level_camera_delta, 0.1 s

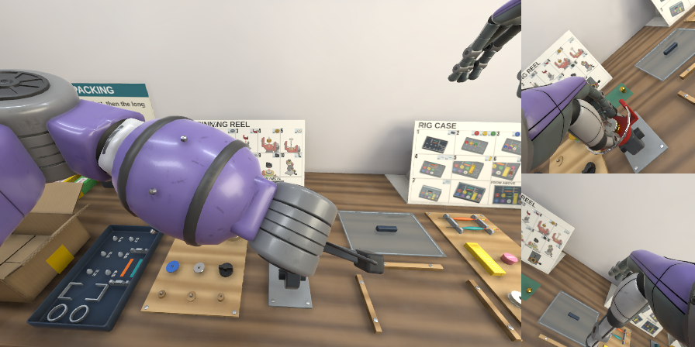R 347 55 333, 0 100 0, 5 0 100, 96, tips 15 -12 123, 21 106 124, 4 106 125, -13 107 122. L 69 343 239, 0 100 4, -22 4 -97, 27, tips 15 -26 125, 24 -68 125, 6 -68 125, -10 -41 63. Base. Head 3 34. Camera 514, 0 56 83, 100 0 0

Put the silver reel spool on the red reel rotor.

R500500500 L500488500500500500501t500501500i500500500m500501500r500500500 B500500500 E500500
